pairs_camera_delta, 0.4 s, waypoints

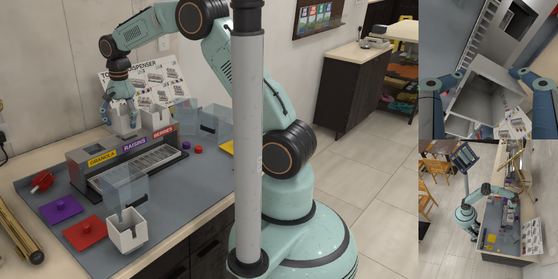R -290 -67 1145, -1 87 49, -73 -34 60, 82, tips 0 -49 146, 43 24 147, -42 24 146. Base. Camera 698, 1 -87 -49

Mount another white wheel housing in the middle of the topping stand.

position x=+0 y=+4 z=+2 rotation rx=+0.0 ry=-0.4 rz=-0.2 grip=-15 thumb thumb_x=+0 thumb_y=+19 thumb_z=-3 index index_x=-30 index_y=-13 index_z=-8 middle middle_x=+30 middle_y=-13 middle_z=-8 | base forward=+0 left=+0 turn_left=+0.0
